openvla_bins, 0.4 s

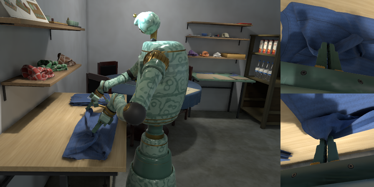R -391 107 1602, -62 77 14, 10 25 -96, 5. L -248 199 1157, -62 77 18, -5 -27 96, 4. Base. Camera 1397, 5 -96 -26

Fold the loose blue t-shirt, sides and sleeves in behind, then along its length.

133 136 131 128 128 128 14 153 155 138 128 128 128 15 128 128 128
